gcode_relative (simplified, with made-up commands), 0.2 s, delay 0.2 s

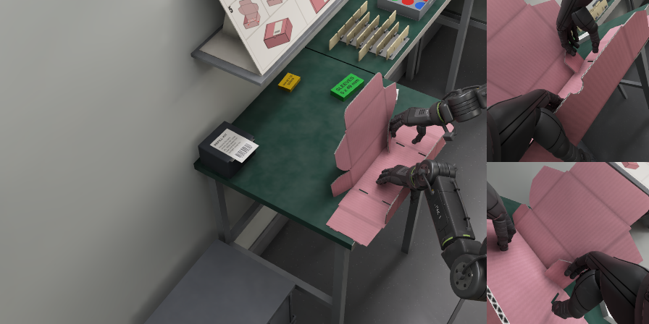R 504 -85 851, 22 5 -97, 95 23 23, 47, tips 12 11 104, 17 68 105, 3 72 106, -11 68 102, -23 70 92. L 442 60 813, 5 -1 -100, -95 31 -5, 81, tips 13 7 103, 18 -89 104, 4 -87 106, -10 -90 102, -24 -88 86. Base. Camera 70 1132 2234, 42 -50 -76, -82 -57 -8

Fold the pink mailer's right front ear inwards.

T1 G91 G1 X-15.9 Y-34.7 Z0.7 A0.2 B-0.8 C-2.8 S45.3
T1 M100 (middle) 0.1 -5.0 -1.1
T2 G91 G1 X-0.3 Y-0.2 Z0.2 A0.0 B0.0 C0.0 S67.3
T2 M100 (middle) -0.3 -1.2 -0.3
